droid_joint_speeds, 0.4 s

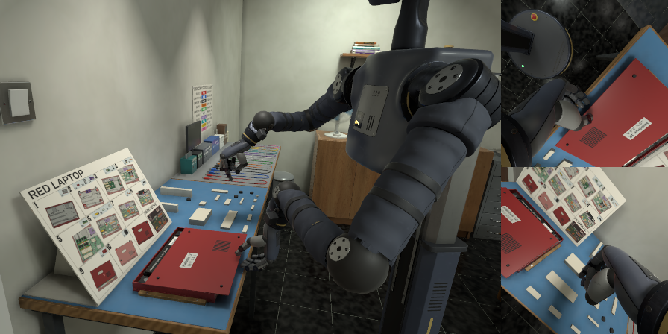R joints 7 64 -24 131 33 -71 51, 436 -290 174, 0 0 -100, 100 -1 0, 0, tips 21 44 81, 17 48 124, 6 44 74, -10 40 67, -22 39 60. L joints 36 19 -84 106 19 -85 -123, 413 -9 36, 77 -32 -55, 46 -32 83, 19, tips 15 -30 124, 21 -64 125, 4 -64 125, -12 -64 122, -27 -67 109. Torso joints 798. Base. Camera 484 724 522, -11 -95 -29, -99 10 4

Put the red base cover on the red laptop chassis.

[0.00, 0.00, 0.00, 0.00, 0.00, 0.00, 0.00, 1.00, 0.000, 0.000, 0.000, 0.000, 0.000, 0.000, 0.000, 0.000, 0.000, 0.000, 0.000, 0.000, 0.000, 0.000, 0.000, -0.06, 0.01, 0.08, 0.06, 0.03, -0.07, 0.17, 0.80, 0.000, 0.000, 0.000, 0.000, 0.000, 0.000, 0.000, 0.000, 0.000, 0.000, 0.000, 0.000, 0.000, 0.000, 0.000, 0.000, 0.000, 0.000, 0.000]
